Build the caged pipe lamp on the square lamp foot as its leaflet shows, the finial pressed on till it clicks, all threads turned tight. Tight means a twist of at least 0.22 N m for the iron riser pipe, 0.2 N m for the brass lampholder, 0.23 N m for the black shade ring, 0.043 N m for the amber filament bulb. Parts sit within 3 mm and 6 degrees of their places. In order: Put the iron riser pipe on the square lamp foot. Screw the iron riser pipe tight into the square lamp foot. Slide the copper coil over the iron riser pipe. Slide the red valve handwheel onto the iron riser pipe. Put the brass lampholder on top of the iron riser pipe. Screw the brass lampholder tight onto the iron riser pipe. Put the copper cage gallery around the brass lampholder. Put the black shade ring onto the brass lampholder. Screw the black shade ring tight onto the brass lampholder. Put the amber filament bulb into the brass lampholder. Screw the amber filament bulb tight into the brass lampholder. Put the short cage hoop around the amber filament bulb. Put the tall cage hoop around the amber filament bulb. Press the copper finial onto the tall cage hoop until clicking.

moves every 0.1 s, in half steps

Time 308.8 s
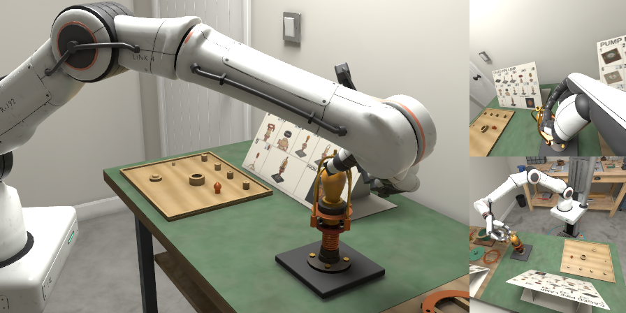C520 R550586459458559568587504550000t525556654i526575657m509564589r486561579l469559572e455525431

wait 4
Rt500506497
Rt500503499i500498499
Rt500499500i500501500
hold
Rt500498500i500502500
Rt500497500i500503500
Rt500496500i499504500
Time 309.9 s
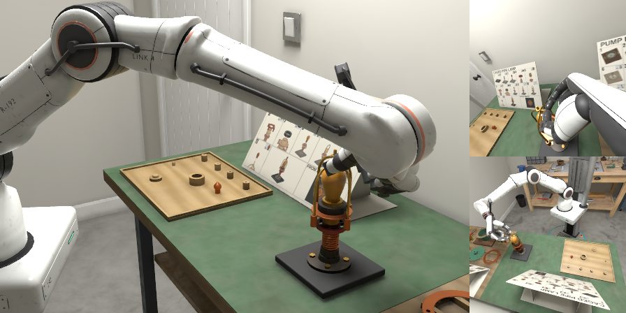C520 R550586459458559568587504550000t525554655i526578657m509564589r486561579l469559572e455525431

R497498499t500491500i499510500m500498507r500498506l501498505
Ri499510500m500499508r500498505l500498505
Rm500500508r500497510l501497508
Rt499498500m500500509r500500506l500499505
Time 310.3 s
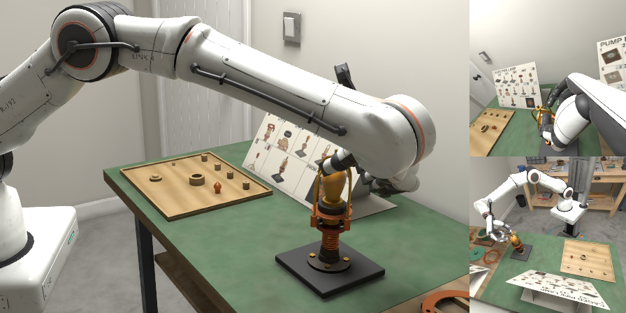C520 R550586459458559568587504550008t525546655i525588657m509563598r486558588l469556579e455525431

Rr499500505l500500504
Rm500499506r500500503l500500502
Rl501500502
Rr500499502l501500502
Rr500499502l501500502
hold
Rl500499501
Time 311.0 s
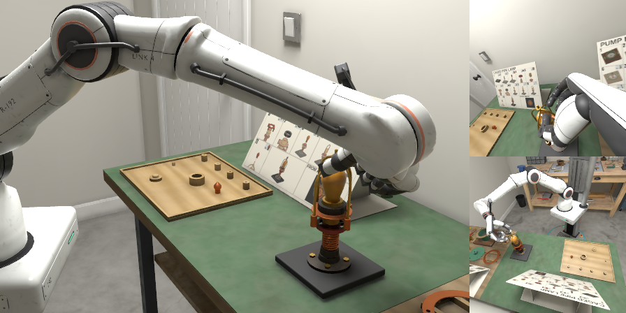C520 R550586459458559568587504550009t524545655i525589657m509562605r486557593l470556584e455525431

R498480501
R498454501t500499500i499501500
R491430508499500498500t500497500i499503500
R482416520495502496500
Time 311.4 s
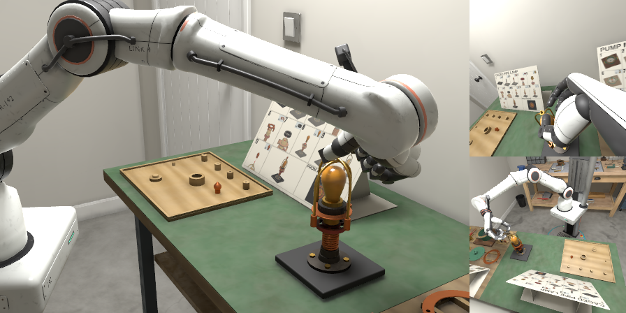C520 R550580459458559568587504550009t524544655i525589657m509562605r486557594l469555585e453522432

R469428543490504492500
R454460563482504488500
R444492577479506488500
R441510584478508486500
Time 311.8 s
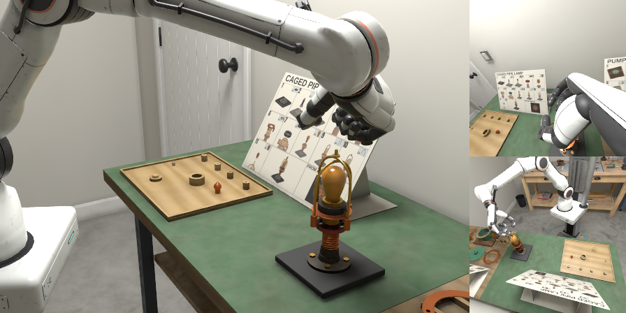C520 R543569470464568563588503547013t524542655i524591657m509562605r486557594l469555585e438505441

R440526582477508487500
R440536585477508487500
R440542582477508487500
R442544581477508487500
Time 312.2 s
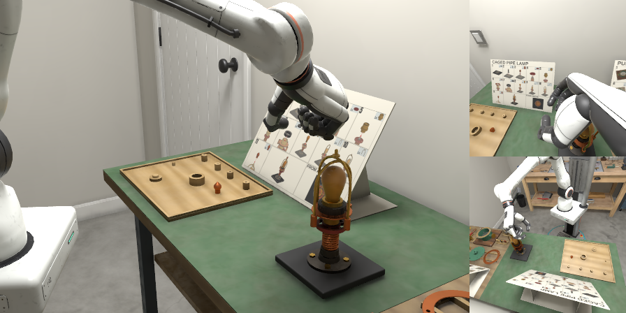C520 R530577490476582551592502540013t524542655i524592657m509562605r486557594l469555585e418494451

R444544577478508489500
R442548578476508490500
R442550578476508490500
R445550579479508490500
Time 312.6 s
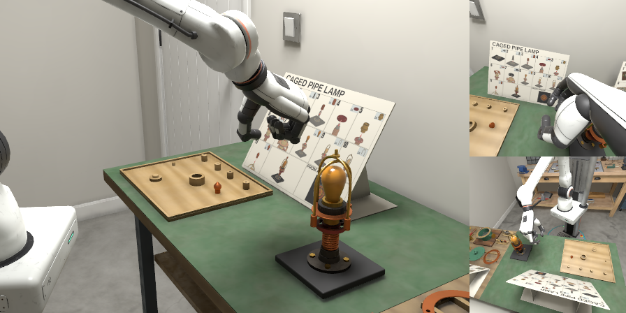C520 R520587505484591539594502534013t524542655i524592657m509562605r486557594l469555585e404490457

R449550571480508492500
R457544561483506492500
R461538553484506494500
R467532547487506495500
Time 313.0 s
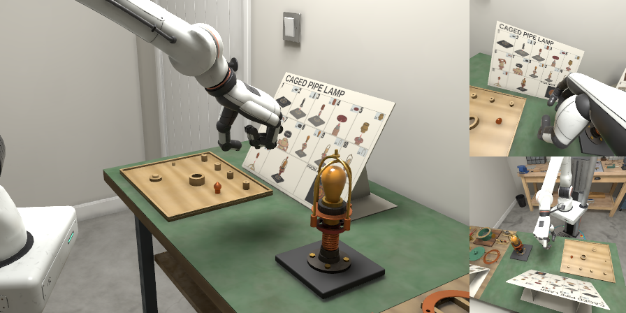C520 R509599520491597525596501528013t524542655i524592657m509562605r486557594l469555585e398489459

R469530543488504496500
R473528538489504495500
R477526533491504497500
R475526534491504497500
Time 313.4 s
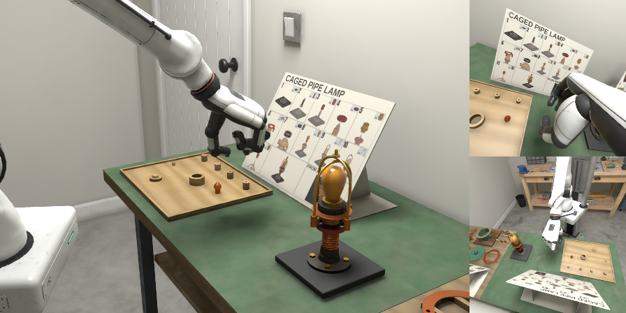C520 R503606529495599516597501525013t524542655i524592657m509562605r486557594l469555585e399489461

R475528534491504497500
R475530534491504497500
R475530534491504497500
R474534540488504496500
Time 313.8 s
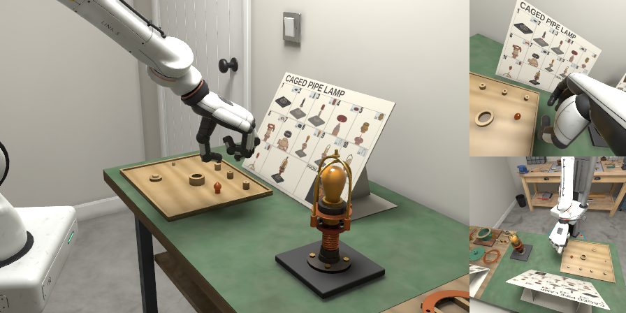C520 R498612537497600509597500523013t524542655i524592657m509562605r486557594l469555585e401490466

R468550549485506496500
R470558545488506496500
R482552527493502497500
R493536507
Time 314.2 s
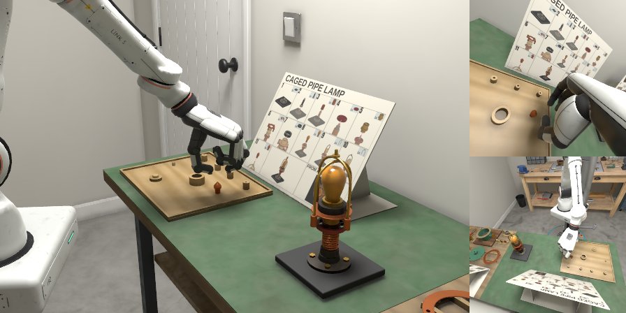C520 R493623545500600500598500519013t524542655i524592657m509562605r486557594l469555585e407493476

R499520498
R499508498
hold
hold
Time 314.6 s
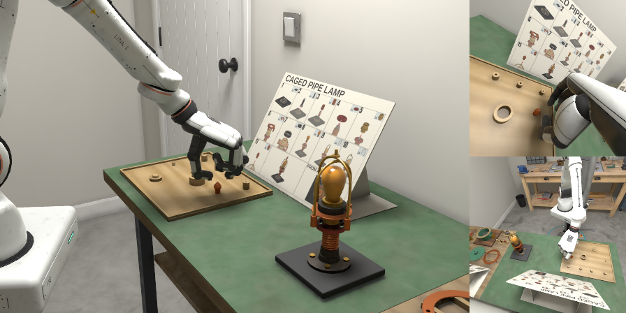C520 R493627546500600500598500520013t524542655i524592657m509562605r486557594l469555585e408494478

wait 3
R499498496
R501498494
hold
hold
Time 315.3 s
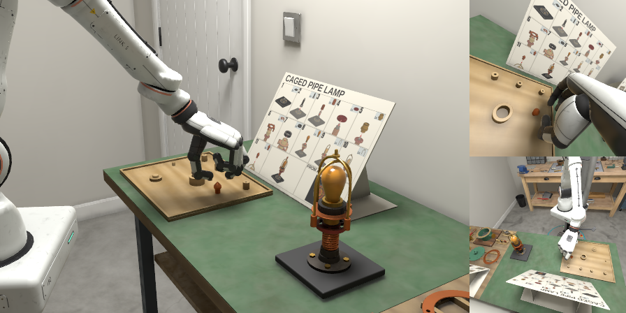C520 R493627545500600500598500520013t524542655i524592657m509562605r486557594l469555585e408493477

hold
R495506506500502500500
R492514513
R495522513
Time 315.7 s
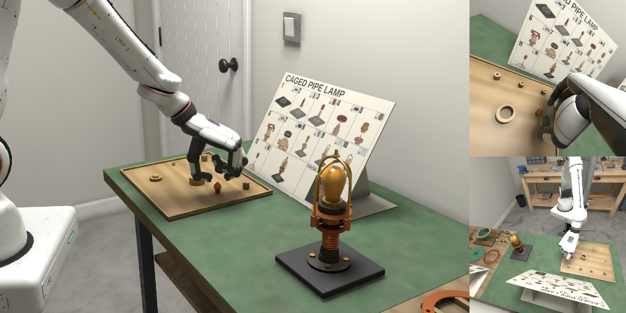C520 R492629547500600500598500519013t524542655i524592657m509562605r486557594l469555585e409494479

R495528511
R496526505
R497520502
R500514500
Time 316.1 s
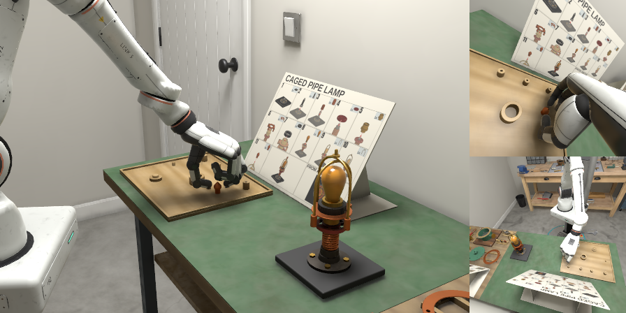C520 R491635549500600500598501519013t524542655i524592657m509562605r486557594l469555585e412496483

R499512498
R499508498
R499502498
hold
hold
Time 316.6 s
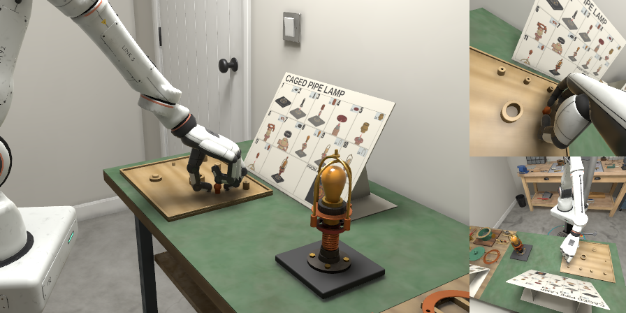C520 R492636549500600500598500519013t524542655i524592657m509562605r486557594l469555585e413497484

Rt500505500i500496500
Rt500507500i501494500
hold
Ri501494499
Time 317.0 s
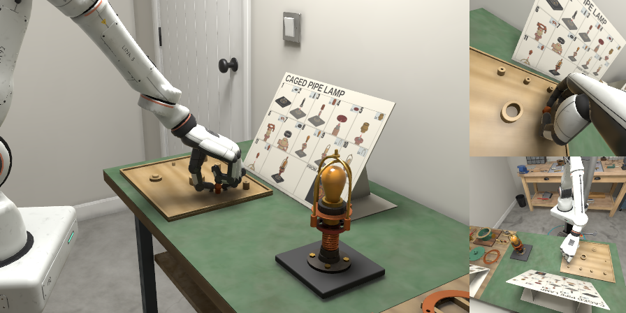C520 R492636549500600500598500519005t524548655i525587657m509562605r486557594l469555585e413497484

Rt500497500i500498499
Rt501500498i501496498m500500499r500500499l501500499
Rt501504497i501495497m500499495r500500496l501501496
Rt501507497i501494497
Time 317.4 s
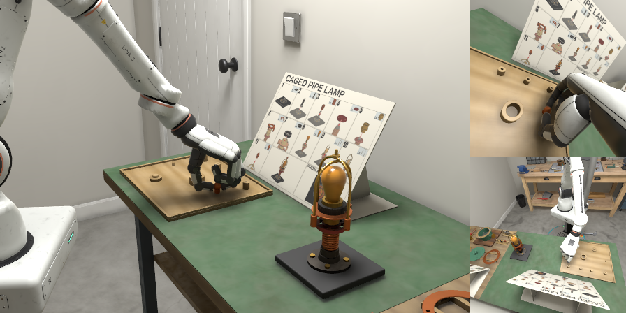C520 R492636549500600500598500519004t525547654i526584656m509561602r486557591l470556582e413497484

Rm500500495r500500496l501501496
Rt501507498i501493498m500500495r500500496l501501496
Rr500500496
Rm500500496r500501496l500501497
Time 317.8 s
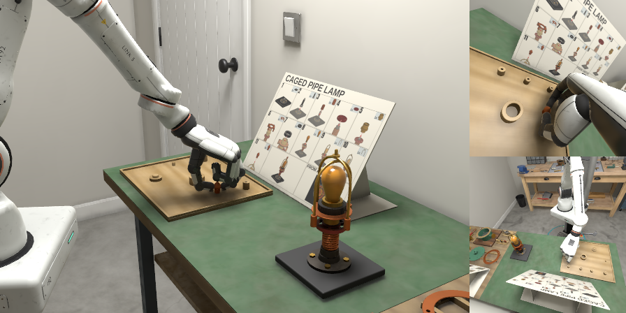C520 R492636549500600500598500519003t525548654i526584657m509561596r486557586l470557578e413497484

Rm500500496r500501496l500501497
R499496498
R499484498m500501496r499501496l500501497
R499468498
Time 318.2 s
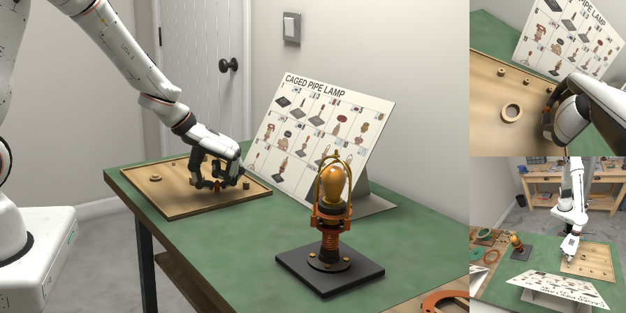C520 R492634549500600500598500519003t525548654i526584657m509562591r486558582l470558574e412496483

R501450494499502498500
R504436488m500502498r500502498l500501499
R514426471500506500500
R529416451501512502500
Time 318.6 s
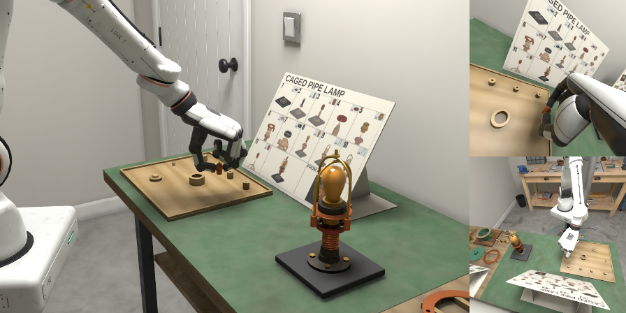C520 R493622546501600500599499516004t525548654i526584657m509564589r486560580l469560573e406493476

R539420437499516503500
R546424429498520501500
R548430426498522501500
R548436421500520500500
